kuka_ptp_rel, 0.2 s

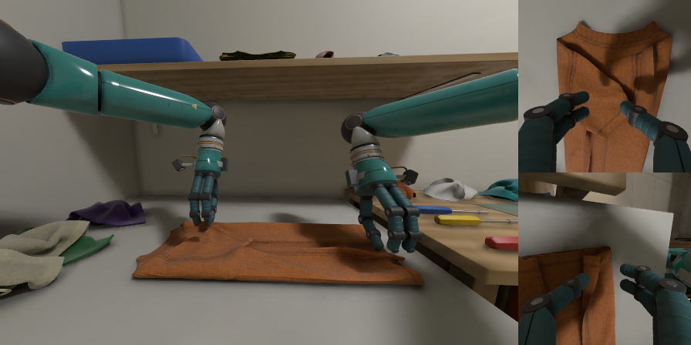R joints 97 59 -75 82 109 -102 -133, 468 -222 813, -51 0 -86, -86 4 50, 40, tips 0 -29 145, 12 28 146, -12 28 146. L joints 106 41 -76 64 -78 97 45, 555 116 822, -30 0 -95, 95 -2 -30, 40, tips 0 29 145, 12 -28 147, -12 -28 146. Torso joints 392. Base. Head 0 9. Camera 189 0 976, 99 0 -15, 0 -100 0

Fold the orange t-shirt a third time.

R: PTP_REL {A1 1.68, A2 0.71, A3 0.39, A4 0.45, A5 -1.24, A6 0.77, A7 -0.06}
R: GRIP(40.0)
L: PTP_REL {A1 0.99, A2 1.96, A3 0.44, A4 3.90, A5 -1.08, A6 -1.20, A7 2.17}
L: GRIP(40.2)
